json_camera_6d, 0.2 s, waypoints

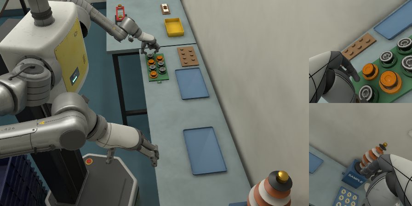R -64 147 812, 8 70 71, 100 -7 -4, 104, tips 9 -10 133, 25 112 135, 7 113 135, -11 113 131. L -24 -303 1817, 8 70 71, -99 14 -3, 25, tips 15 -22 122, 17 -79 124, 7 -47 80, -11 -43 71. Base. Camera 1920, -3 -70 -71
{"right": {"position": [-0.064, 0.147, 0.812], "rotation": [-0.019, -0.708, 0.706, 0.997, -0.071, -0.044], "gripper": 0.104, "thumb": [0.009, -0.010, 0.133], "index": [0.025, 0.112, 0.135], "middle": [0.007, 0.113, 0.135], "ring": [-0.011, 0.113, 0.131]}, "left": {"position": [-0.024, -0.303, 1.817], "rotation": [0.121, 0.704, -0.700, -0.989, 0.145, -0.025], "gripper": 0.025, "thumb": [0.015, -0.022, 0.122], "index": [0.017, -0.079, 0.124], "middle": [0.007, -0.047, 0.080], "ring": [-0.011, -0.043, 0.071]}, "base": [0.000, 0.000, 0.000]}

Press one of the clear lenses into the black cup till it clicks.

{"right": {"position": [-0.064, 0.147, 0.812], "rotation": [-0.019, -0.708, 0.706, 0.997, -0.070, -0.044], "gripper": 0.104, "thumb": [0.009, -0.010, 0.133], "index": [0.025, 0.112, 0.135], "middle": [0.007, 0.113, 0.135], "ring": [-0.011, 0.113, 0.131]}, "left": {"position": [-0.025, -0.307, 1.813], "rotation": [0.121, 0.704, -0.700, -0.989, 0.144, -0.026], "gripper": 0.025, "thumb": [0.015, -0.022, 0.122], "index": [0.017, -0.079, 0.123], "middle": [0.007, -0.047, 0.079], "ring": [-0.011, -0.043, 0.071]}, "base": [0.000, 0.000, 0.000]}
